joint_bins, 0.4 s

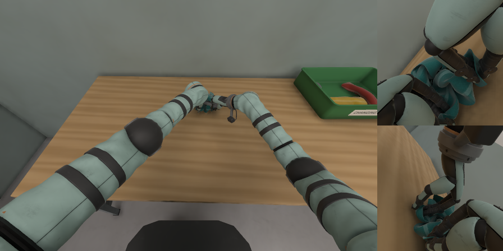R joints 49 26 -22 69 73 -54 -21, 665 -125 33, 31 15 -94, 62 72 32, 0, tips 14 33 105, 19 42 105, 2 38 106. L joints 83 -7 -32 15 33 -56 50, 678 -54 15, 0 0 -100, -99 12 0, 11, tips 13 -28 105, 18 -51 106, 3 -51 106. Torso joints 224. Base. Head 0 43. Camera 153 -1 541, 62 0 -78, 0 -100 0

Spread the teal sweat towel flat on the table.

128 128 128 128 128 128 128 0 128 128 128 128 128 128 128 128 128 129 127 128 125 128 130 127 0 128 122 128 128 134 127 128 134 128 128 128 128 128 128 128
